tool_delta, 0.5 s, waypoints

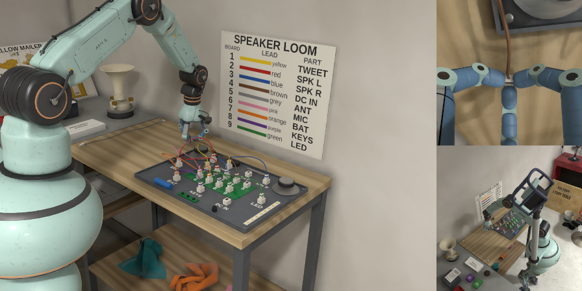R -90 582 1407, -5 100 7, -98 -4 -21, 8, tips 0 -13 132, 10 7 132, -10 6 131. Base. Camera 603, 1 39 92, 100 -2 0

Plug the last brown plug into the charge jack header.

R551512392507504566492t500509494i487490489m509495493 B500500500
